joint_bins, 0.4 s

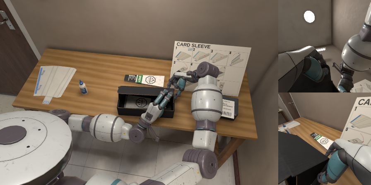R joints 82 30 -30 70 81 -95 -6, 809 -199 87, -51 27 -81, 72 66 -23, 47, tips 22 12 153, 21 104 155, 9 54 93. L joints 73 17 -80 104 -92 -66 101, 684 -206 215, 95 -28 13, 15 6 -99, 0, tips 27 -56 148, 31 -76 152, 7 -69 148. Torso joints 402. Base. Camera 73 -336 1082, 53 25 -81, 39 -92 -3

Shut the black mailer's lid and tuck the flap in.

128 128 128 128 128 128 128 68 129 128 128 128 128 128 128 128 128 127 127 128 127 127 127 130 0 128 128 128 128 128 128 128 128 128 128 128 128 128
